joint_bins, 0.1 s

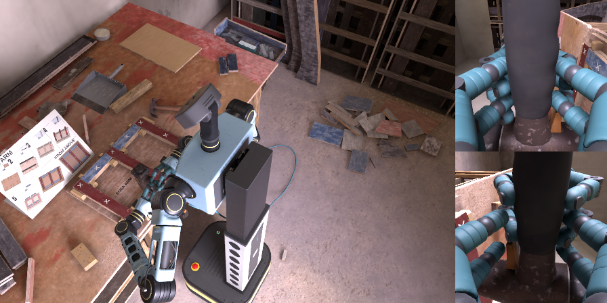R joints -3 27 -45 132 70 -46 -50, 259 112 1025, 0 98 -19, 0 19 98, 46, tips 18 -28 130, 19 35 131, -19 34 131, -19 -35 131. L joints -49 53 9 131 140 -62 -106, 240 118 1032, 2 -100 2, -1 -2 -100, 33, tips 19 25 130, 19 -24 130, -19 -22 130, -19 24 130. Torso joints 759. Base. Camera -424 648 2382, 31 -50 -81, -85 -52 -1

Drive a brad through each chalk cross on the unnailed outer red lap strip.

133 115 121 120 116 127 134 135 128 128 128 128 127 128 128 126 128 128 129 128 124 119 142 122 128 111 131 42 128 128 128 128 128 128 128 128 128 128 128 128 128 128 128 128
